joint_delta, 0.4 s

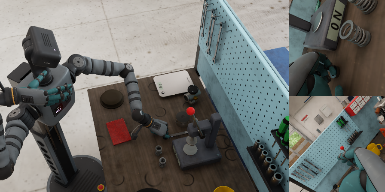R joints 111 54 -20 115 107 -87 121, 258 -94 636, 6 98 -18, 100 -7 -4, 96, tips 15 -12 123, 21 106 124, 4 106 125, -13 107 122, -28 104 102. L joints 54 45 -78 95 21 -74 59, 507 250 3, -2 35 -94, -100 -9 -1, 14, tips 18 -27 107, 17 -68 107, 6 -43 74, -10 -40 66, -22 -39 60. Torso joints 808. Camera 921 -593 1481, -33 54 -77, 86 50 -2

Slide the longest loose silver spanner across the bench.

R500500499499499500500500 L466577473641466566448499t500500500i500501500m500500500r500500499l500500500
